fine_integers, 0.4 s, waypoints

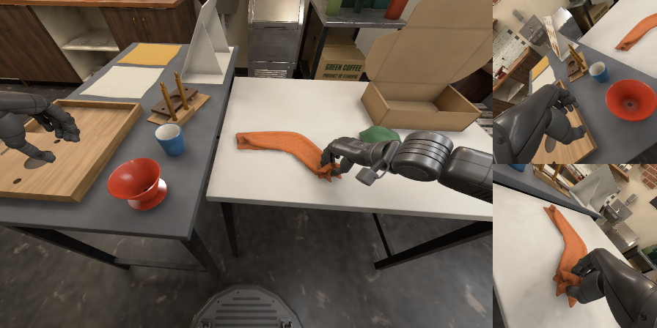R 480 -239 -10, 14 8 -99, 86 48 17, 12, tips 15 30 125, 21 57 126, 4 56 126, -13 56 122, -28 59 109. L 397 361 163, 0 0 -100, -98 21 0, 39, tips 15 -20 124, 21 -74 125, 4 -73 126, -13 -74 122, -27 -76 109. Base. Head 0 43. Camera 144 1 423, 62 0 -78, 0 -100 0
47973,-23867,-1027,15497,26268,2195,1172,1485,2958,12474,2090,5686,12571,387,5574,12611,-1273,5588,12191,-2798,5911,10946,39716,36103,16337,-19773,24371,-50,3853,1509,-1991,12430,2111,-7357,12512,401,-7332,12557,-1259,-7368,12166,-2750,-7613,10923,0,0,0,11,7520

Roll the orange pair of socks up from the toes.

48192,-23796,-1160,15471,26161,2377,0,1505,3782,12483,2100,4709,12469,383,4731,12534,-1275,4802,12196,-2753,4935,10953,39738,36077,16348,-19775,24375,-35,3849,1516,-1999,12431,2103,-7316,12523,366,-7369,12499,-1212,-7432,12126,-2709,-7617,10908,5,-19,-1,11,7518
